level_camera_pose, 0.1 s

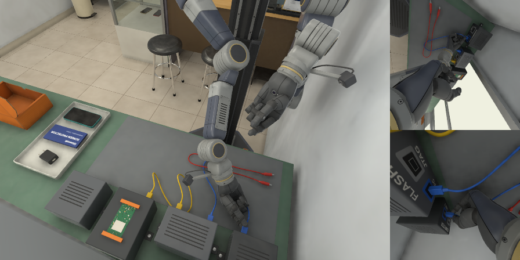R 158 661 170, 45 11 -89, 12 98 18, 0, tips 7 41 122, 16 57 127, 6 44 68, -10 41 60, -21 40 54. L 144 367 302, -72 7 -69, -5 -100 -5, 8, tips 15 -30 124, 16 -64 125, 6 -44 74, -10 -41 66, -21 -40 59. Base. Camera 706, 2 78 62, 100 -3 0
R539665292545511411512598518000t500500500i500500500m500500500r500500500l500500500 L536592326428507431495400495008t500500500i500500500m500500500r500500500l500500500 B500500500

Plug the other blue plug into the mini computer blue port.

R538665290543510410512598517000t509512497i504478492m500500499r500500499l500501499 L536592325428507431495400495008
